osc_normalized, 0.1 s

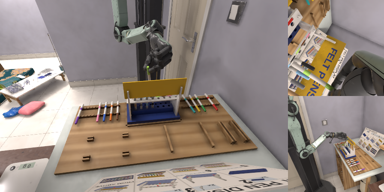R 195 510 251, 89 37 -26, -39 92 -3, 0, tips 19 45 149, 21 69 151, 8 53 78, -14 51 69. Base. Camera 453 913 489, -39 -68 -62, -86 51 -1

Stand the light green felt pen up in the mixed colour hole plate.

[-0.043, 0.034, 0.006, 0.071, -0.068, 0.002, 1.00, 0.000, 0.000, 0.000, 0.000, 0.000, 0.000, 0.000, 0.000, 0.000, 0.000, 0.000, 0.000, 0.000, 0.000, 0.000]
